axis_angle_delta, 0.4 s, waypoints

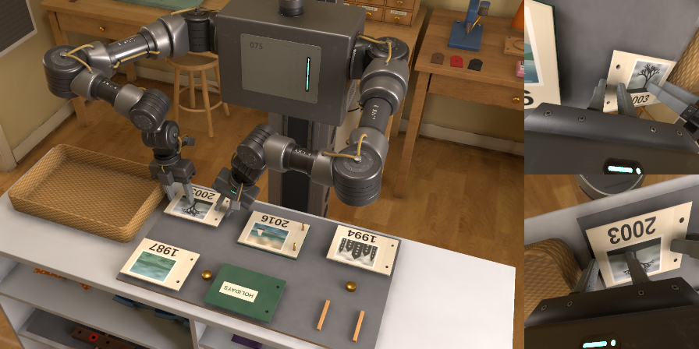R 390 -190 30, 0 15 -99, 0 99 15, 49. L 390 -63 29, 0 -42 -91, 0 -91 42, 20. Base. Camera 1309 403 1053, -70 -27 -66, -35 94 -1

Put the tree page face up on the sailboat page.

right position: 0.1 1.4 3.6; rotation: 1.00 -0.09 0.02 0.6; gripper: 4.8
left position: 0.1 0.9 3.6; rotation: -1.00 0.00 -0.03 0.6; gripper: 1.9
base: 0.0 0.0 0.0
